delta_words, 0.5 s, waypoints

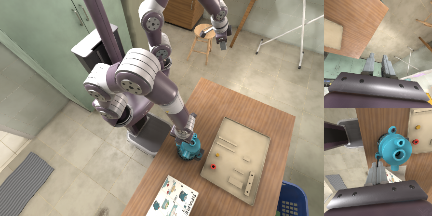R 69 731 188, 0 100 0, 90 0 -43, 5. L 326 583 676, 43 90 9, 14 -16 98, 24. Base. Camera 1004, -3 89 45, 100 3 0

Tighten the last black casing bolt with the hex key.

R right 1 down 2 near 1 cw 64 close 5 L right 0 B500500500
